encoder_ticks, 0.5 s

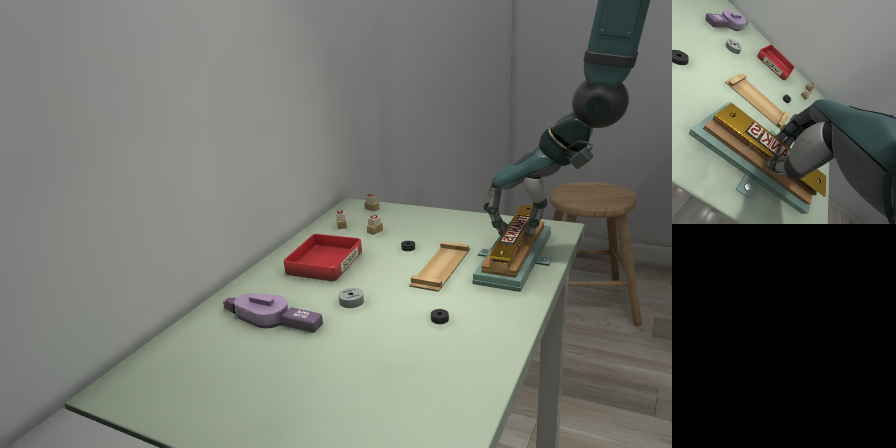R joints 49 30 141 -28 2, 337 -298 57, 2 2 -100, 62 -78 0, 26, tips 15 25 124, 21 66 126, 4 66 126. Torso joints 652. Base. Camera 917 450 473, -31 -87 -39, -92 37 -10
2610,2391,3655,1726,2076,26,15,25,124,21,66,126,4,66,126,652,0,0,2048

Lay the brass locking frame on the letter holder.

2610,2411,3651,1710,2077,12,17,50,116,20,49,120,4,57,122,652,0,0,2048
